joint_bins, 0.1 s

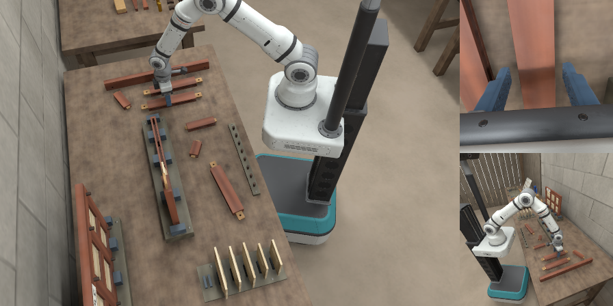R joints 2 48 102 0 30 -27, 598 -15 37, 0 0 -100, -44 90 0, 60. Torso joints 551. Base. Camera 138 1111 1334, 9 -56 -82, -99 -16 0

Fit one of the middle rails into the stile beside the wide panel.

128 131 127 128 126 128 138 128 128 128 128
